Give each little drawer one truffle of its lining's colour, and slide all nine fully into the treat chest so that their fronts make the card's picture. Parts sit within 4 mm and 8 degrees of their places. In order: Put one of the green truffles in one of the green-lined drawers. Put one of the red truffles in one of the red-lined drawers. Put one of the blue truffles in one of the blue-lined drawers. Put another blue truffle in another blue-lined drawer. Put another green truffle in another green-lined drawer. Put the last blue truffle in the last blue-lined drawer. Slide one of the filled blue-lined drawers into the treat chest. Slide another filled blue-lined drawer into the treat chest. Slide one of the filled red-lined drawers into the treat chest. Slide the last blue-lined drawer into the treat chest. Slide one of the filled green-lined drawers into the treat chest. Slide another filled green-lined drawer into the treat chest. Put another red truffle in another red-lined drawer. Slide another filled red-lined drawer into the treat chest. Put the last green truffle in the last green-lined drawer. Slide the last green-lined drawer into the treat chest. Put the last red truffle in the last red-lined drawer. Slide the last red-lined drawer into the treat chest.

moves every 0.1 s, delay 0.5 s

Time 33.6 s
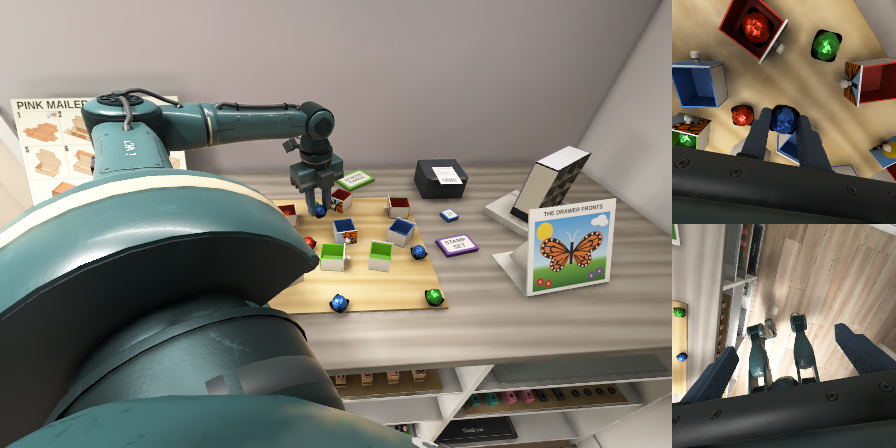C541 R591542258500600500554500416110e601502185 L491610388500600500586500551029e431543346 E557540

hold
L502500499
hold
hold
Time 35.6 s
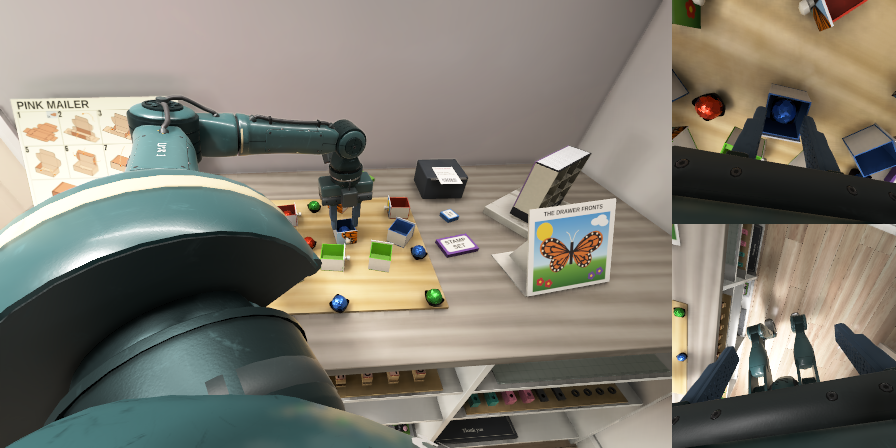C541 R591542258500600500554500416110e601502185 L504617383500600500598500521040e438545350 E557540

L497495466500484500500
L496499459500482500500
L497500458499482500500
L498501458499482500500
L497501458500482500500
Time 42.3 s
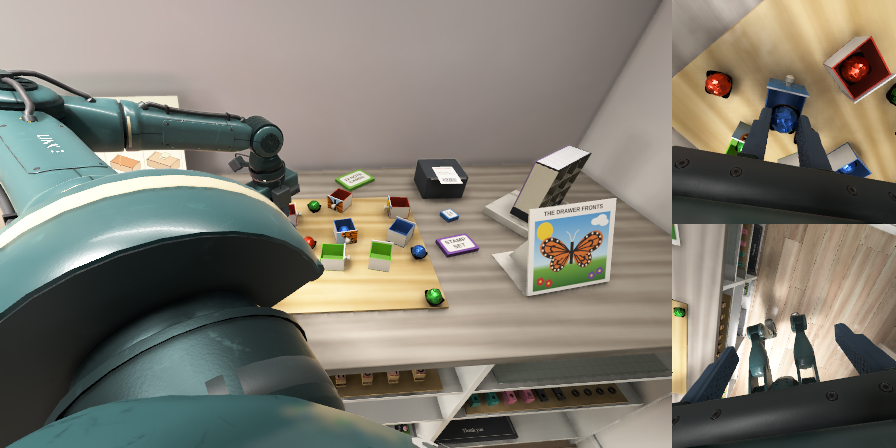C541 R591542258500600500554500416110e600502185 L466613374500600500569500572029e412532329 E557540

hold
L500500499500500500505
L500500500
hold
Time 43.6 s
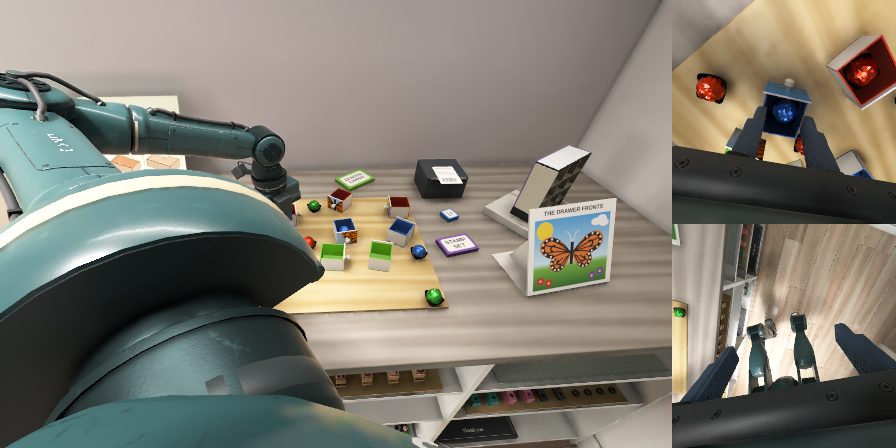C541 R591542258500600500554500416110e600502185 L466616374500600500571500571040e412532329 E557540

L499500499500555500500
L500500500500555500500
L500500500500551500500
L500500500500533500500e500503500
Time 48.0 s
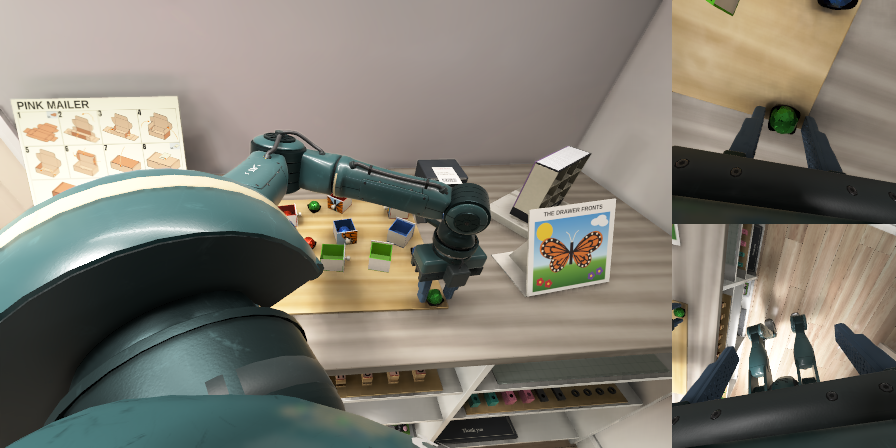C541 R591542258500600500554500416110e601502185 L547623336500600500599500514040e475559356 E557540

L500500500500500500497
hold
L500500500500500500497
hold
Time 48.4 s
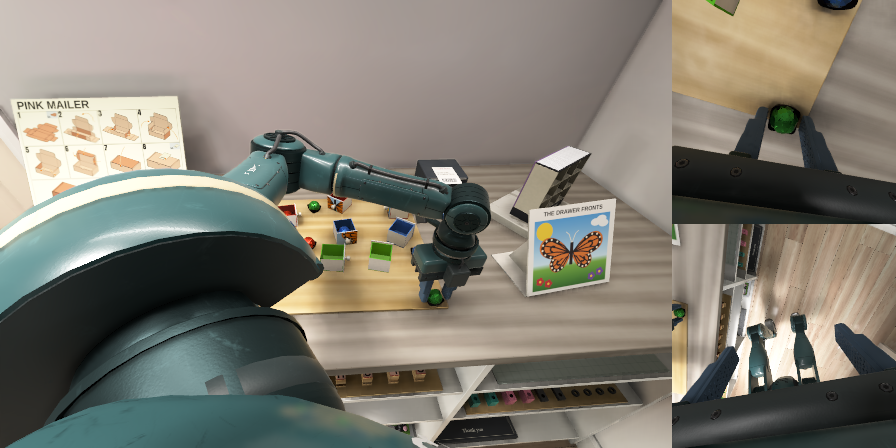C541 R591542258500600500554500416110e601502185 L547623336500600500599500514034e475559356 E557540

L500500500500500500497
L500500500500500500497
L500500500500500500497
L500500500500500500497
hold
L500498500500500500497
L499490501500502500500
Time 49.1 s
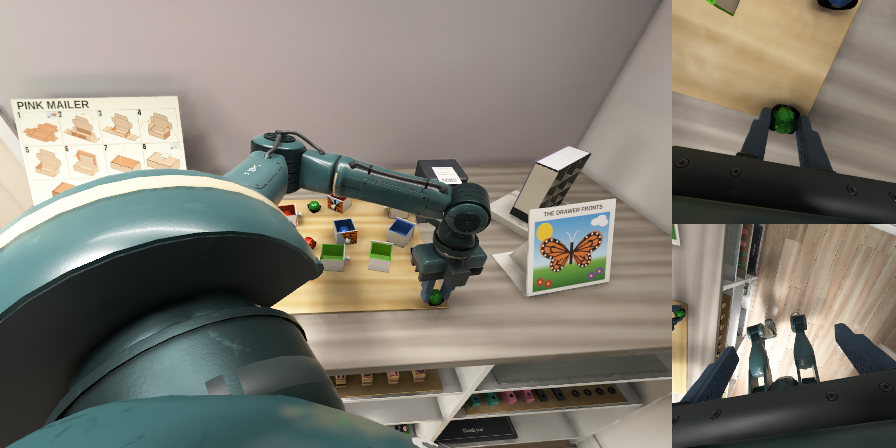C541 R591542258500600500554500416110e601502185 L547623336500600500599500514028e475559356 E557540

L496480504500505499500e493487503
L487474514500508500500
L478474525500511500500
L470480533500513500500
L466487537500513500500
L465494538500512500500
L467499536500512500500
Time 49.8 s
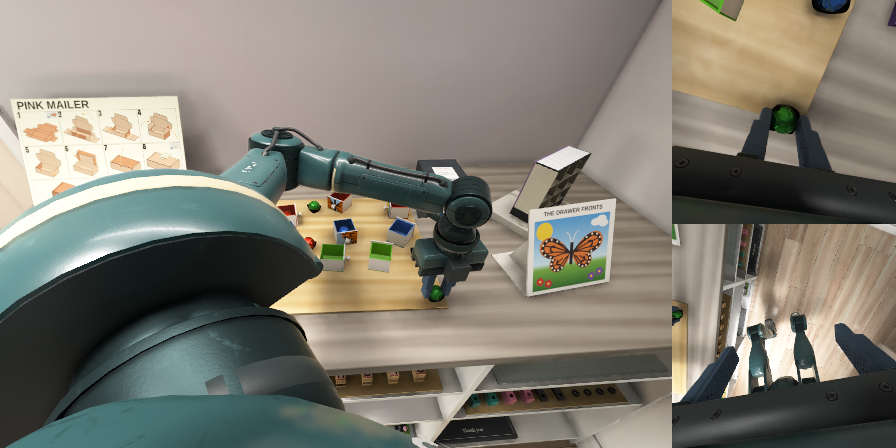C541 R591542258500600500554500416110e600502185 L546617337501600500600499509028e472555357 E557540

L474501528500510501500
L482501520500507501500
L491501510
hold
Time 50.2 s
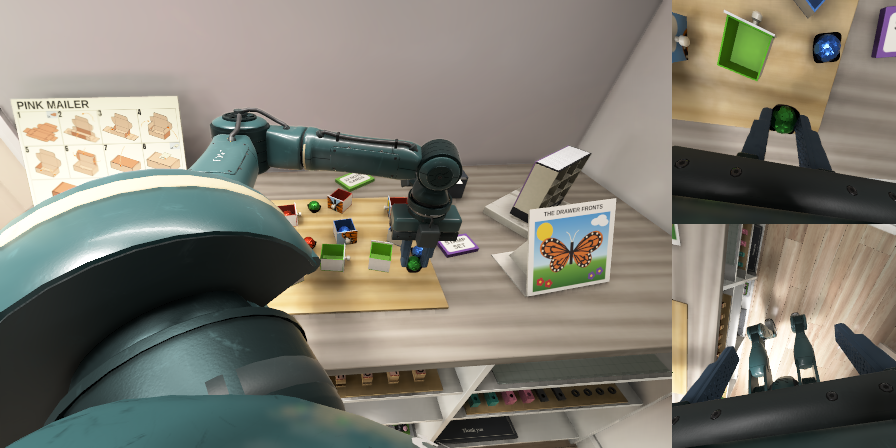C541 R591542258500600500554500416110e601502185 L534610351501600500600499491028e457550356 E557540

hold
L501506500
L502512500
L501515501
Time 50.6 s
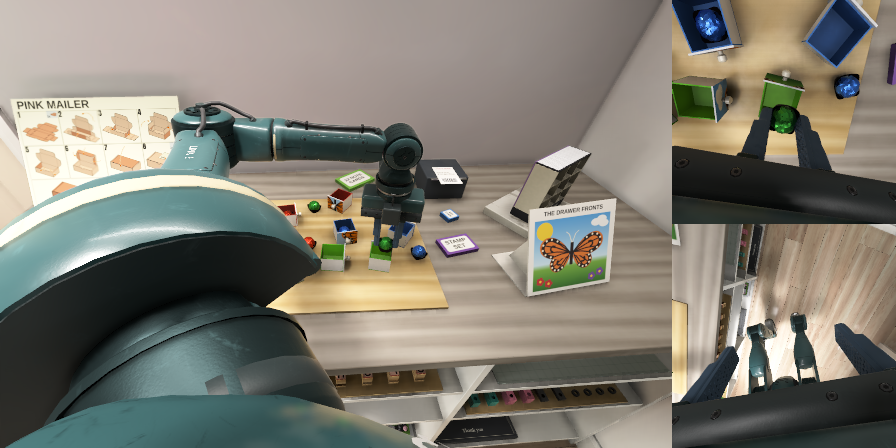C541 R591542258500600500554500416110e600502185 L524610362500600500598500479028e449549354 E557540

L501514500
L500509500500501500500
L500504500500501500506
L500501500
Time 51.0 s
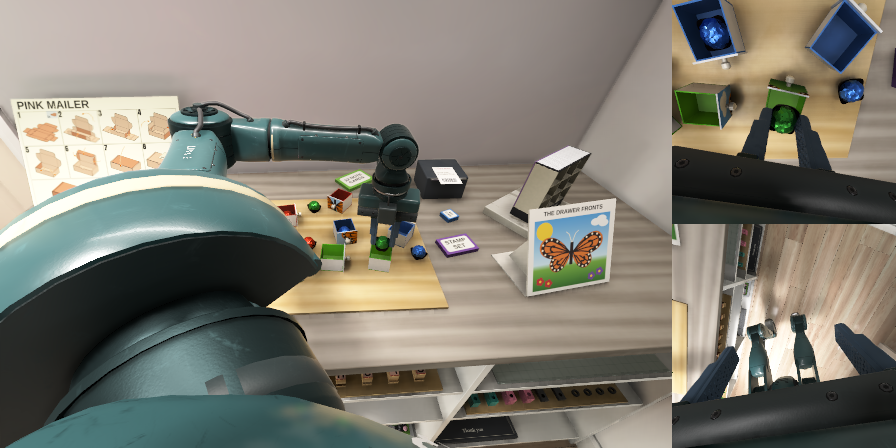C541 R591542258500600500554500416110e601502185 L524613362500600500598500479028e450549354 E557540

L500501500
hold
L500500500500500500506
hold
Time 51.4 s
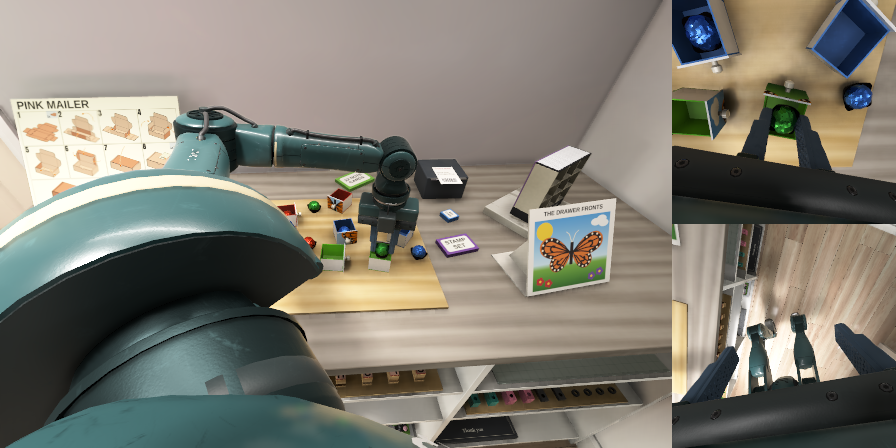C541 R591542258500600500554500416110e600502185 L524617362500600500598500478032e450550354 E557540

hold
hold
L501497500500505500503
L502494501500510500500
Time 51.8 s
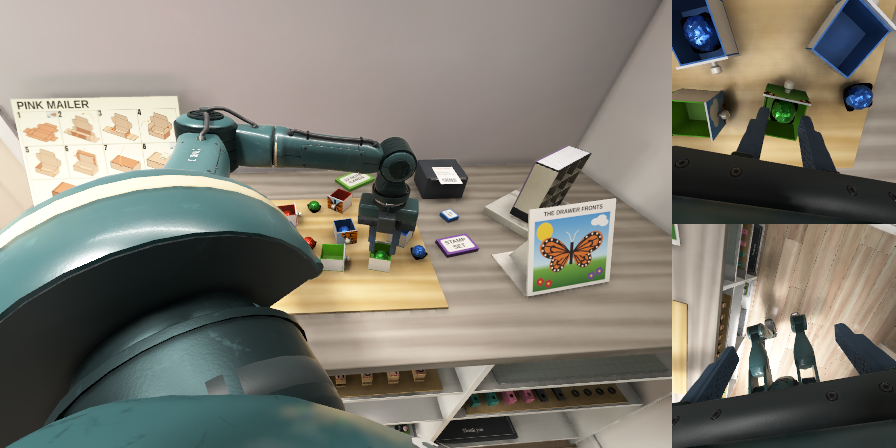C541 R591542258500600500554500416110e601502185 L524617362500600500598500478040e450550354 E557540

L504493501500515499500
L505495501500518499500
L506496501500519500500
L506497501500519500500
L506498501500519500500
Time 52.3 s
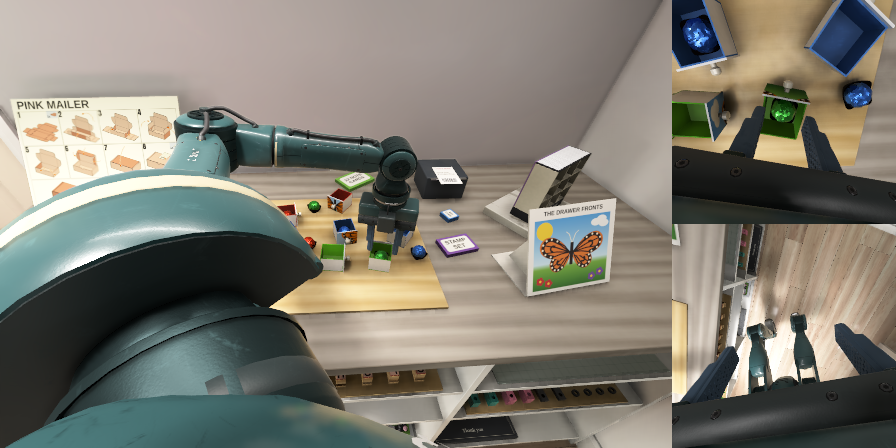C541 R591542258500600500554500416110e601502185 L524616363500600500596500471043e451550354 E557540

L505499501500519500500
L506499501500519500500e507497502
L506499502500519500500
L506499501500519500500
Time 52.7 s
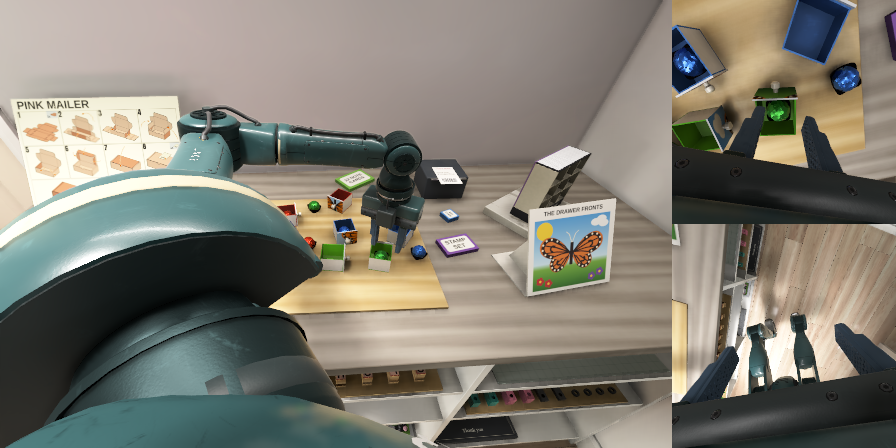C541 R591542258500600500554500416110e600502185 L527614363500600500585500447043e452550355 E557540

L505500501500519500500
L505500501500519500500
L505500502500519500500
L506501501501519500500
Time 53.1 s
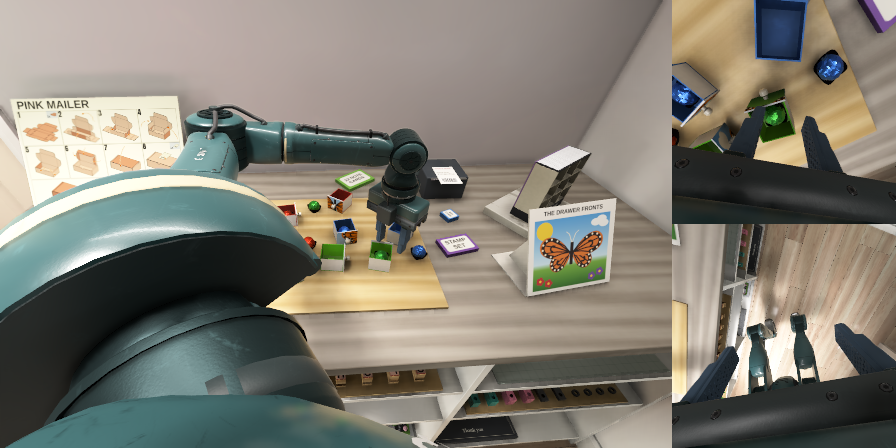C541 R591542258500600500554500416110e600502185 L529613364500600500567500426043e455550356 E557540

L506501501501519500500
L506500501500518500500
L505499502500518500500
L506500501500519500500
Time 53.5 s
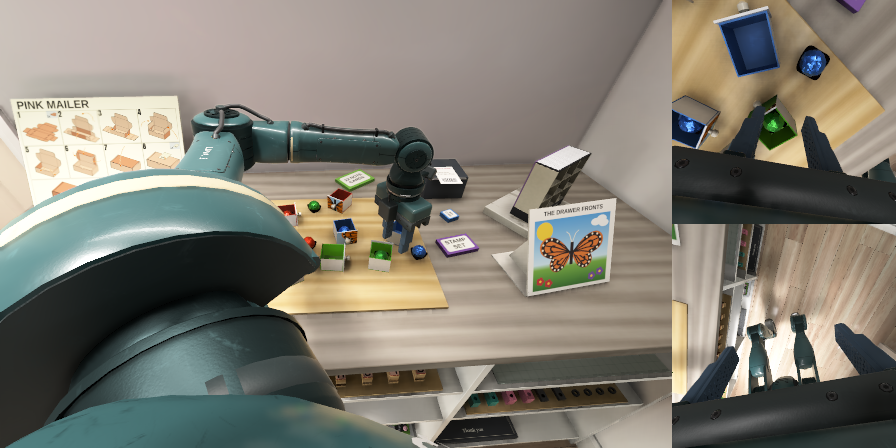C541 R591542258500600500554500416110e600502185 L531613364500600499544499410043e457550356 E557540

L506500501500519500500
L506500501500519500500
L505500502500519500500
L505500501500519500500
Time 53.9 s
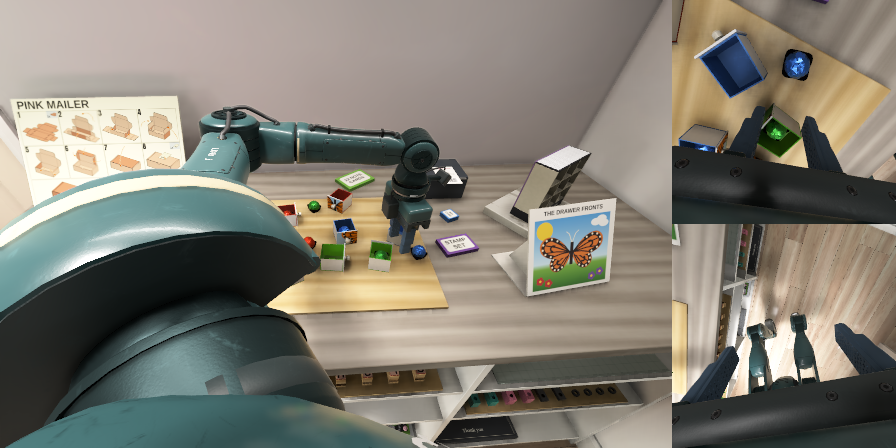C541 R591542258500600500554500416110e600502185 L534613365500600500519500402043e459551356 E557540

L506500501500519500500
L506500501500519500500
L506500502500519500500
L505500501500519500500e506496501
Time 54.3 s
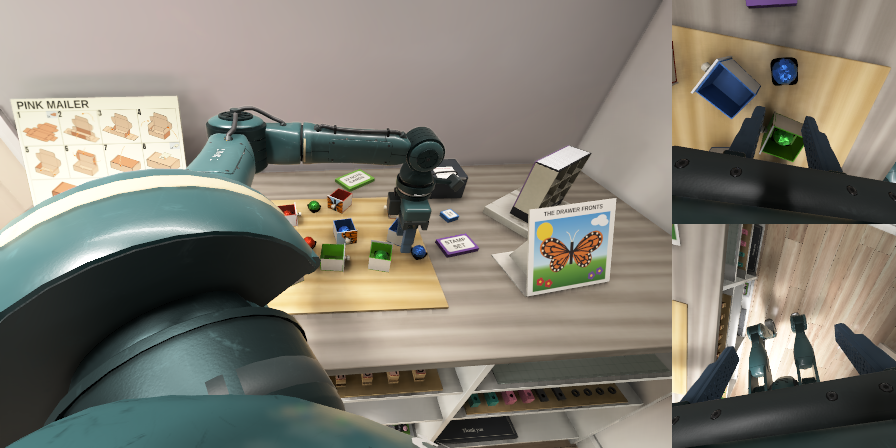C541 R591542258500600500554500416110e600502185 L536613365500600500491500400043e462551357 E557540

L506500501500519500500e506496501
L506500501500518500500
L505501501500518500500
L505500501500519500500
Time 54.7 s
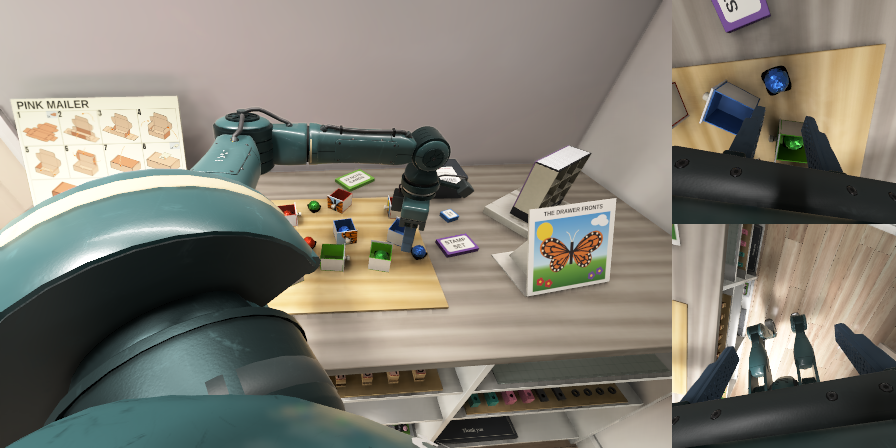C541 R591542258500600500554500416110e600502185 L538613366500600500464500407043e464552357 E557540

L505500501500519500500
L506500502500519500500
L506500502500519500500
L506500501500519499500
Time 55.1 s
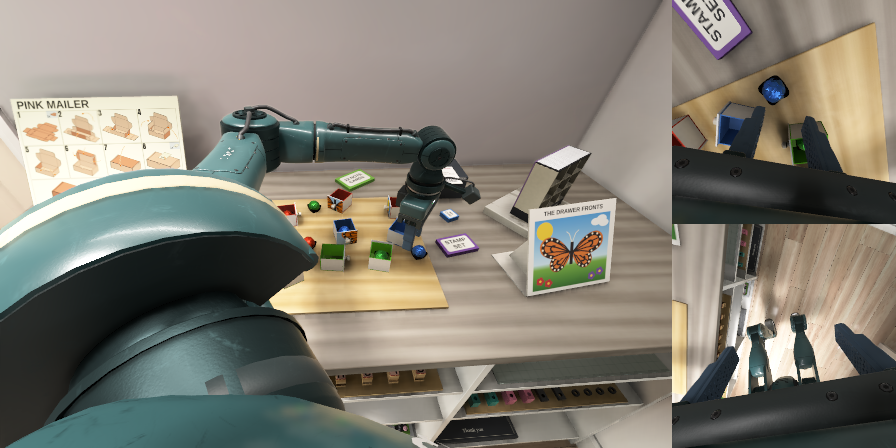C541 R591542258500600500554500416110e600502185 L541613366500600500441500420043e467551357 E557540

L506500501500519499500
L505500501501519500500
L505500501501518500500
L505500501500516500500
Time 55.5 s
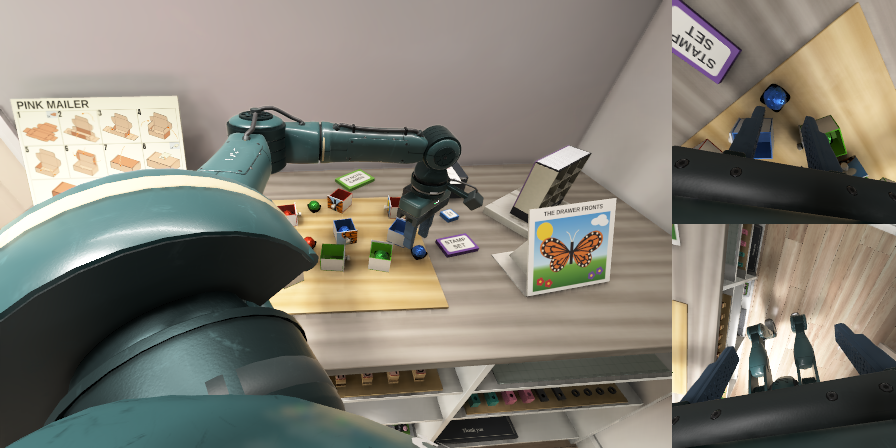C541 R591542258500600500554500416110e600502185 L543613367499600500421499439043e469552357 E557540

L504500501500513500500
L502500501500508500500
L501500500
hold
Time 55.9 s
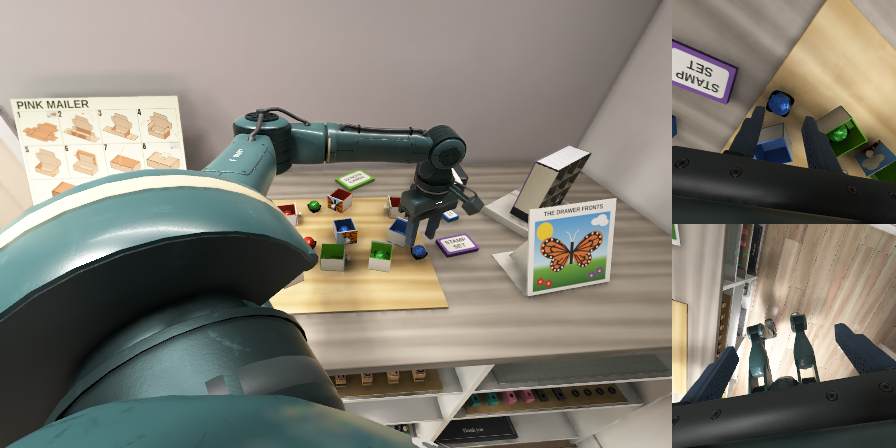C541 R591542258500600500554500416110e600502185 L545613367500600500407500463043e471552357 E557540

hold
L500509499500499500497
L500518499500498500500
L500523499
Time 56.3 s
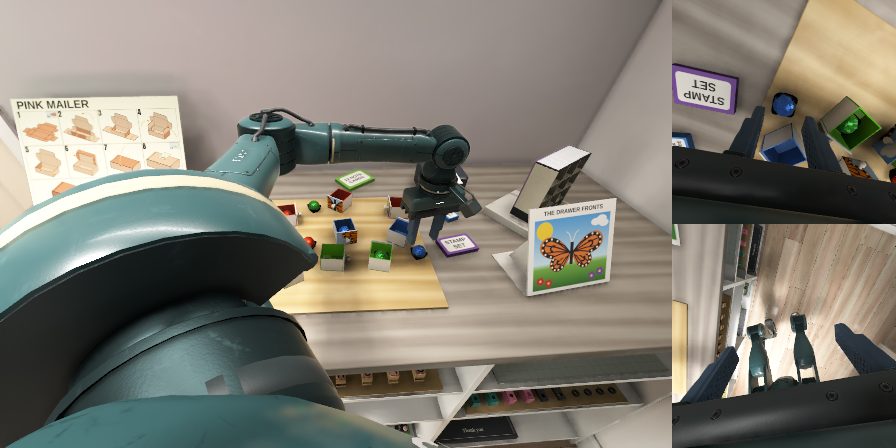C541 R591542258500600500554500416110e600502185 L547613367500600500403500475043e472552357 E557540

L500520500
L499513500
L500506500
hold
hold
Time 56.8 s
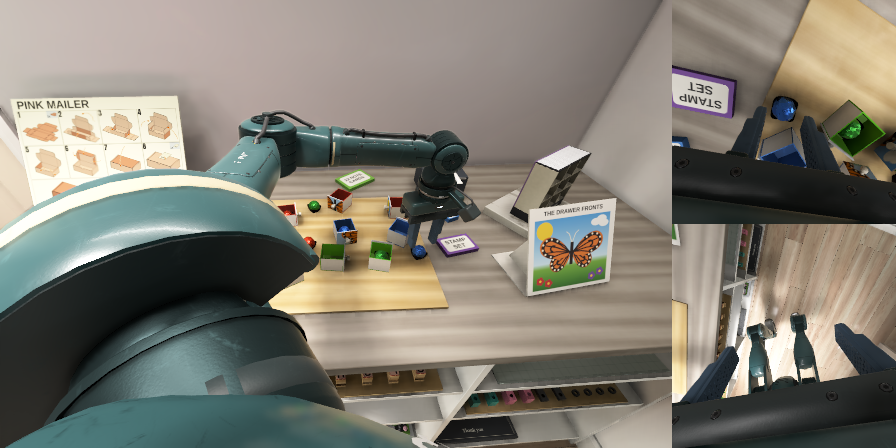C541 R591542258500600500554500416110e600502185 L547618367500600500404500473040e473554357 E557540

L500500500500500500497
hold
L500499500500500500497
L500499500500500500497
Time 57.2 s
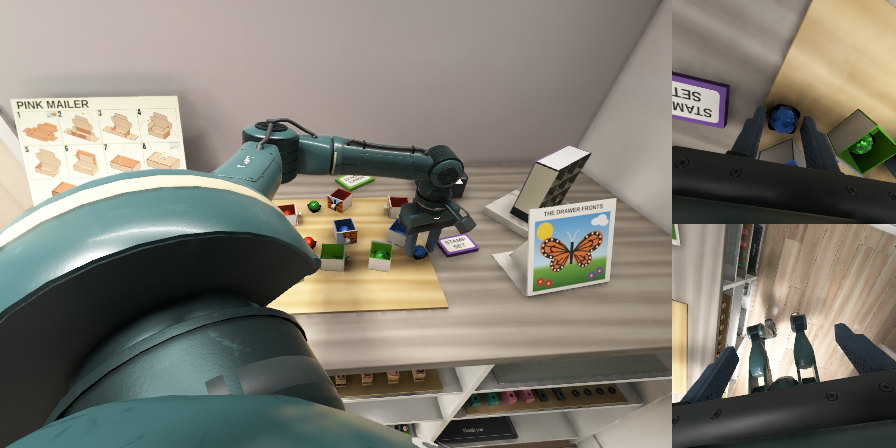C541 R591542258500600500554500416110e601502185 L547623367500600500404500473040e473556357 E557540

L500500500500500500497
L500500500500500500497
L500500500500500500497
L500500500500500500497
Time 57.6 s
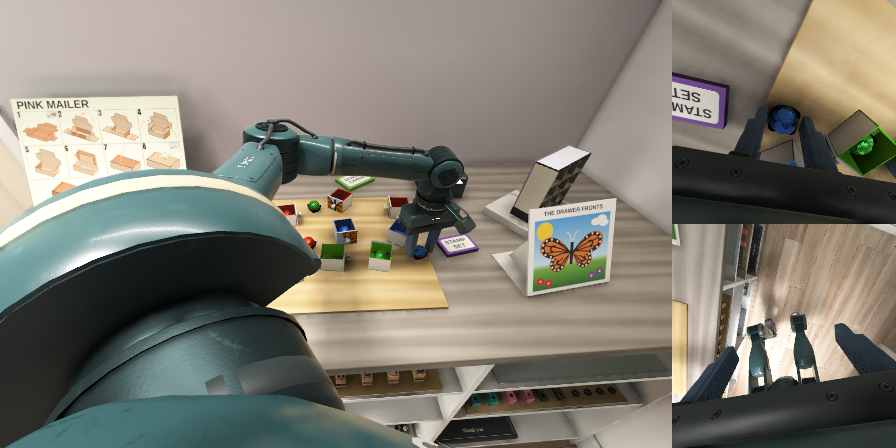C541 R591542258500600500554500416110e600502185 L547623367500600500404500473036e473556357 E557540

L500500500500500500497
L500500500500500500497
L500500500500500500497
L500500500500500500497
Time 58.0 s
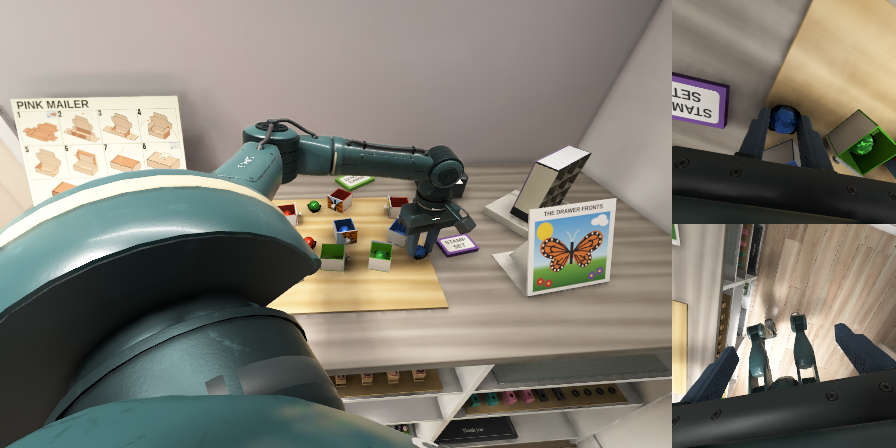C541 R591542258500600500554500416110e600502185 L547623367500600500404500473030e473556357 E557540

L500500500500500500497
hold
L500500500500500500497
L500498500
L500489500500502500500e499493501
L500478501500506500500e499488502
L498472503500511500500
L495473507500516500500
L493480510500519500500
L493489512500519500497
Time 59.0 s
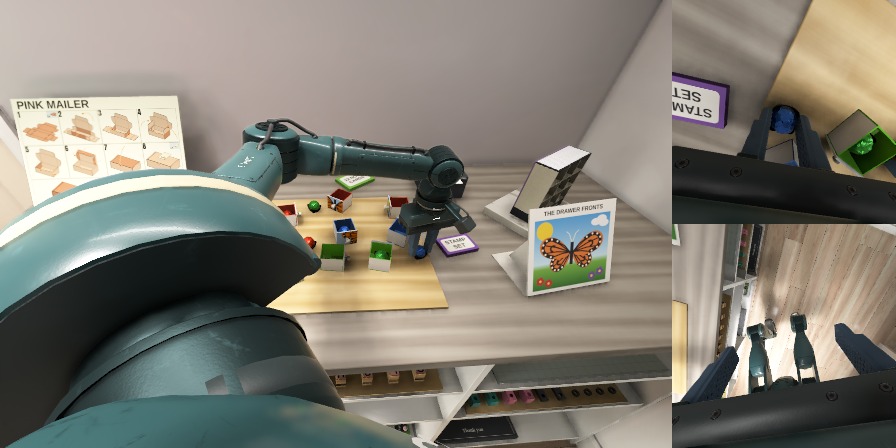C541 R591542258500600500554500416110e600502185 L547622367500600500404500473028e473555357 E557540

L493496513500519500500
L492499514500520500500
L492501513500520500500
L492501513500519500500
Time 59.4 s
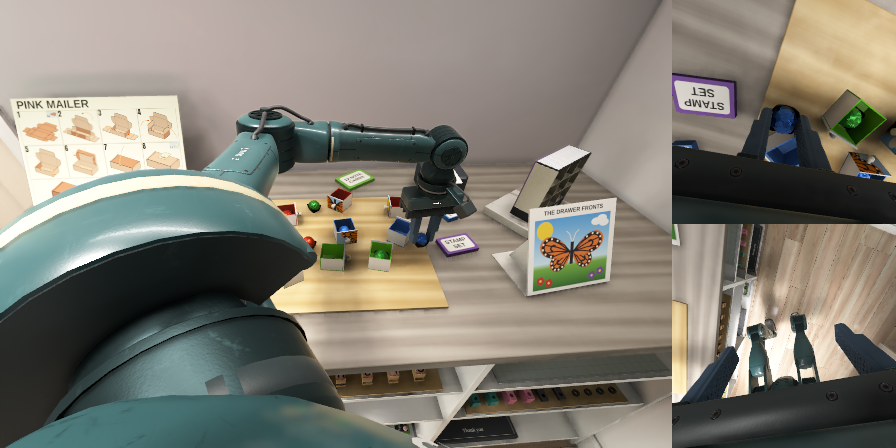C541 R591542258500600500554500416110e600502185 L545611369500600500400500491028e471550357 E557540

L492501514500519500500
L492501514500519500500
L493501512500518500500
L494500509500514500500
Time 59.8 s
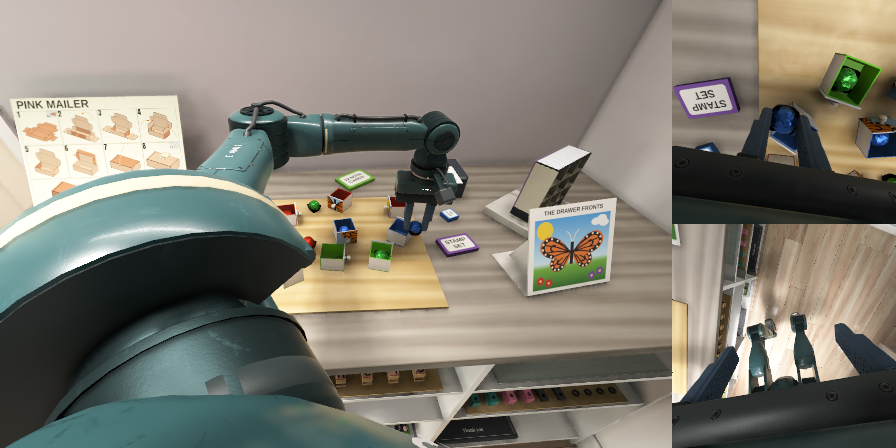C541 R591542258500600500554500416110e600502185 L542609374500600500402500519028e469550357 E557540

L497500505501508500500
L499500502
hold
hold
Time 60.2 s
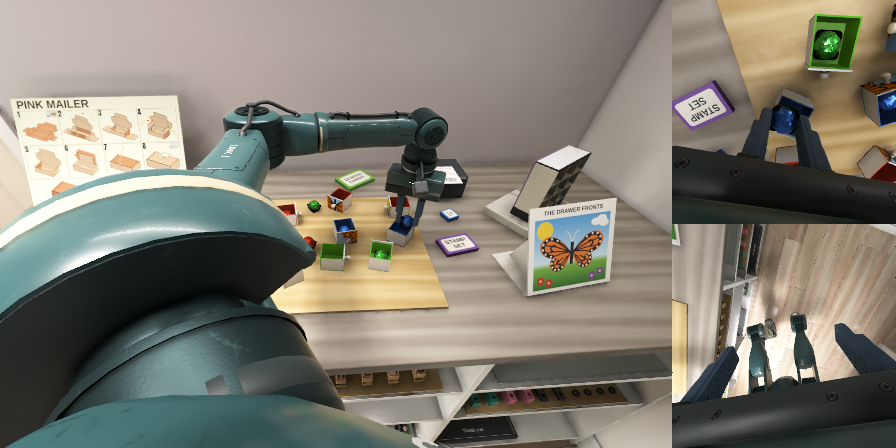C541 R591542258500600500554500416110e600502185 L539610380500600500411500545028e467550357 E557540

L501506501500501500500
L502512501500502500500
L502515501
L501514501
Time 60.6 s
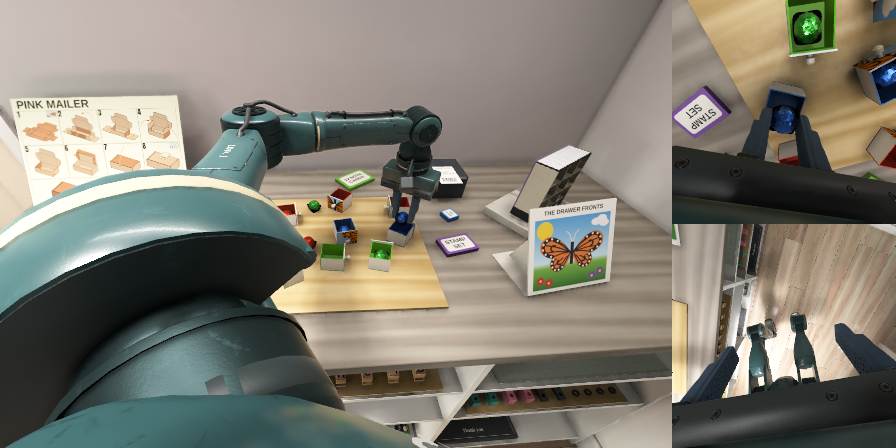C541 R591542258500600500554500416110e600502185 L538610382500600500416500554028e467550357 E557540

L500509500
L500505500500500500506
hold
hold
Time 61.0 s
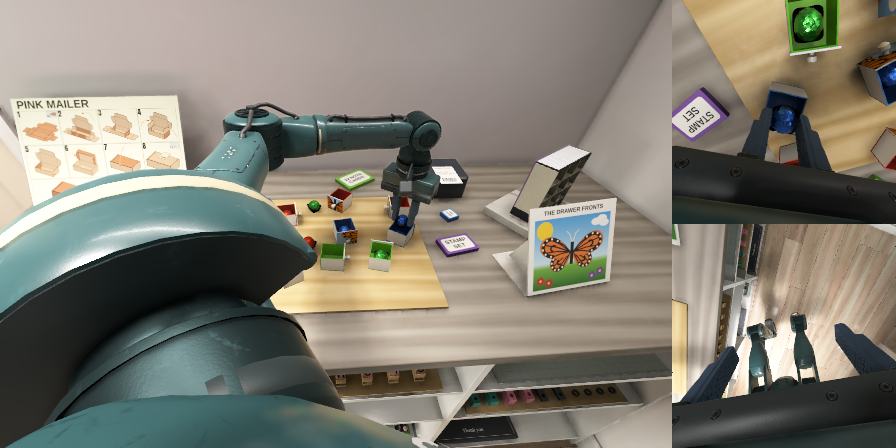C541 R591542258500600500554500416110e600502185 L538614382500600500417500556028e468551357 E557540

hold
L500500500500500500506
hold
hold
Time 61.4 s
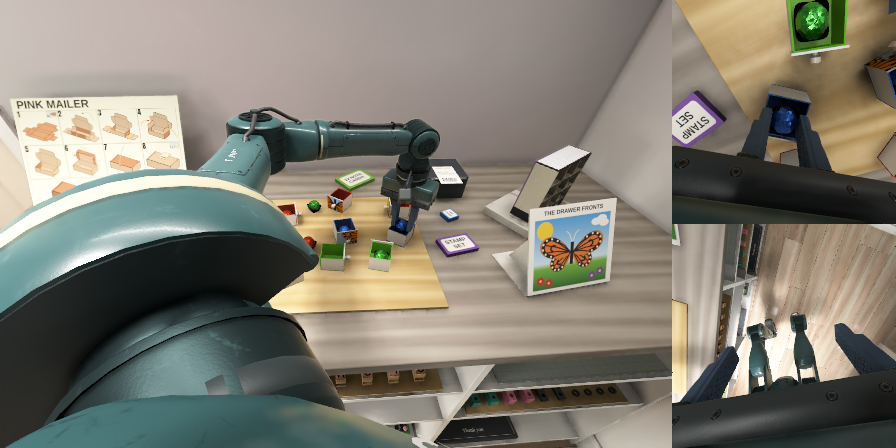C541 R591542258500600500554500416110e600502185 L538617382500600500417500556034e468552357 E557540

hold
L502493502497501501494
L504488506495501503500
L510490515494500504500e528495500
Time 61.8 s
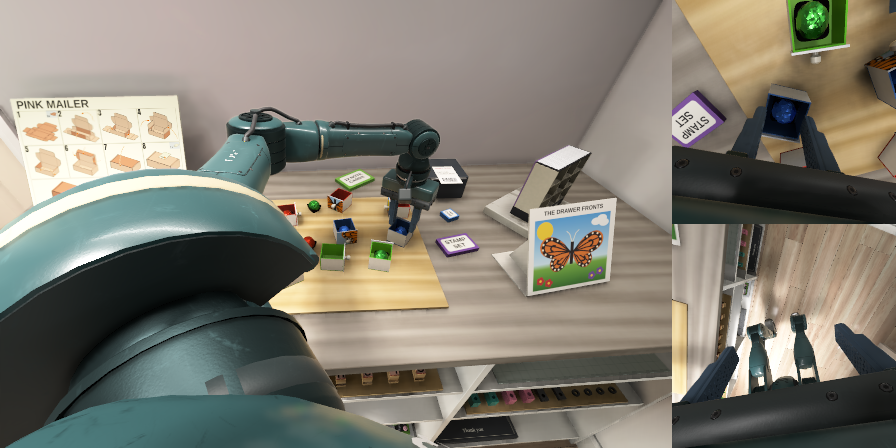C541 R591542258500600500554500416110e600502185 L538617382500600500417500556040e468552357 E557540

L514497521494500505500
L514500521494500504500
L511501515496500503500
L505500508
L501500503500500500500
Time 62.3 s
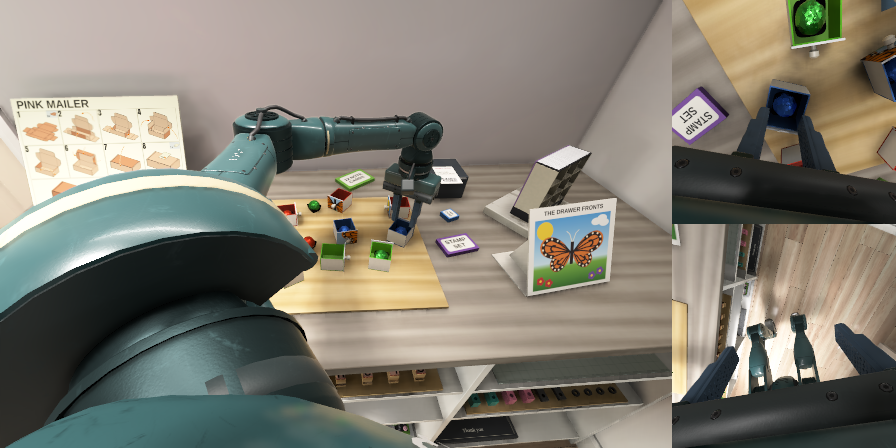C541 R591542258500600500554500416110e601502185 L540613385497600495417500556034e474551357 E557540

hold
hold
L500506499500500500484
L499512498
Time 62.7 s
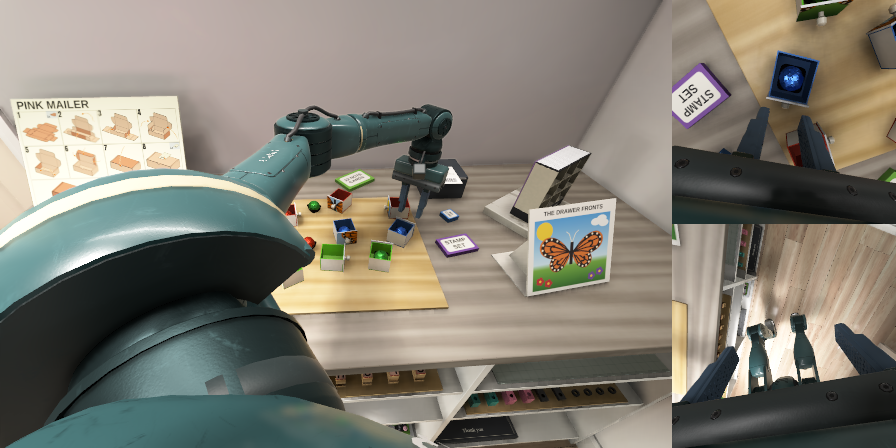C541 R591542258500600500554500416110e600502185 L545614392492599488417500556034e488552355 E557540

L498517498
L497518498500499500500
L497517498
L498514498
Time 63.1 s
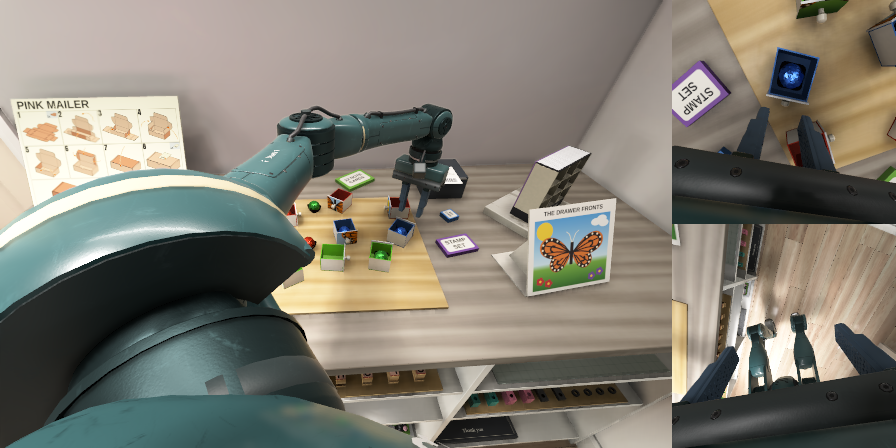C541 R591542258500600500554500416110e600502185 L545614392492599488417500556033e487552356 E557540

L500509499
L500504499
hold
L500500500
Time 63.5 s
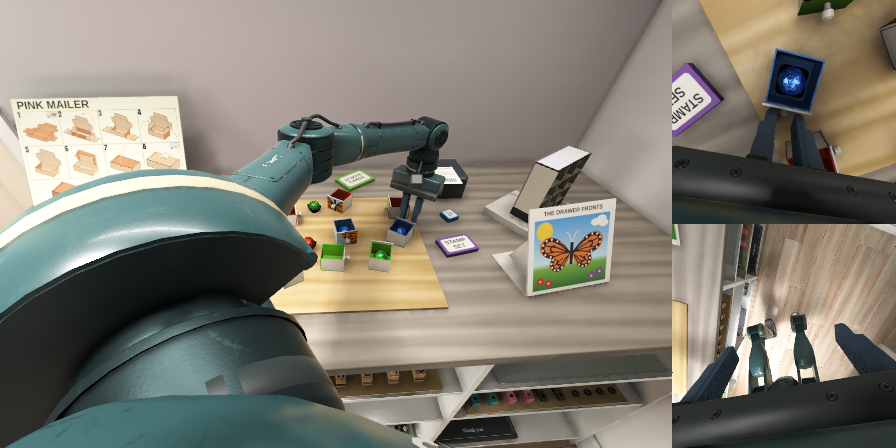C541 R591542258500600500554500416110e601502185 L544621391492599488417500556018e487555355 E557540

hold
L500500500500500500482
hold
hold
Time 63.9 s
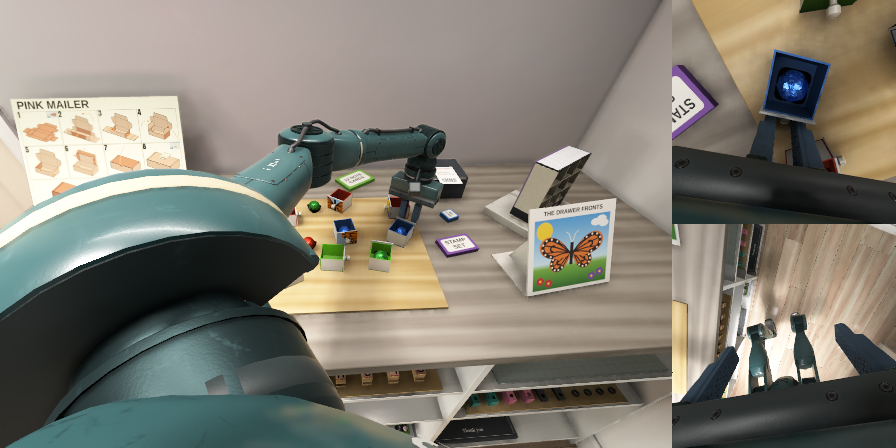C541 R591542258500600500554500416110e600502185 L543624391492599488417500556018e487556355 E557540

hold
hold
hold
L501491500500497500500
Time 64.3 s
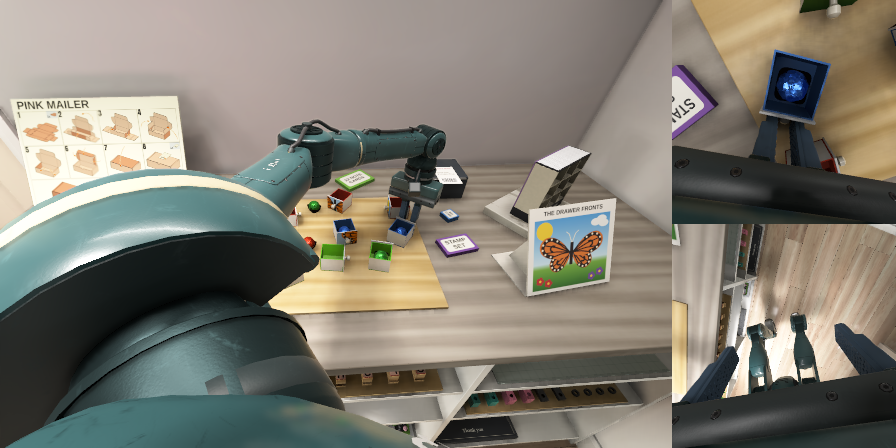C541 R591542258500600500554500416110e601502185 L543624391493599488417500555011e487556355 E557540

L502483500500493500500
L503478499500488500500
L503480499500483501500
L504482499500481500500
L505485499500481500500
L504487499499481500500
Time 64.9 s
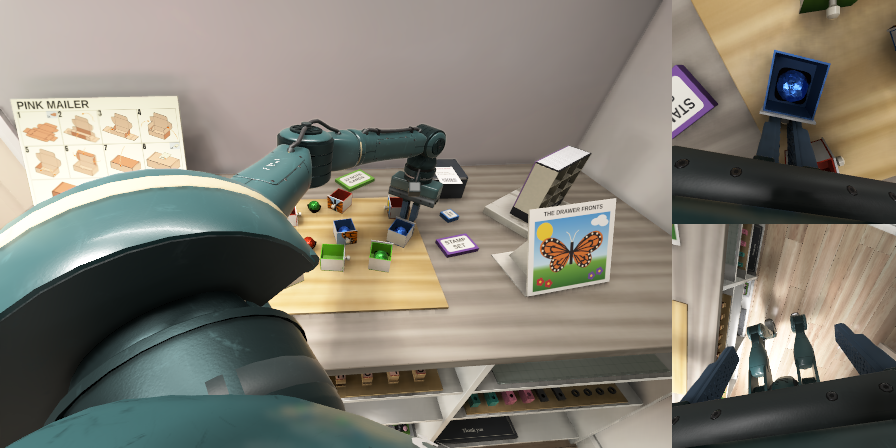C541 R591542258500600500554500416110e600502185 L544622391493599488415500553010e486555355 E557540

L505488499499480500500e500493501
L505489499500480500500
L505490499500481500500
L504491499500481500500
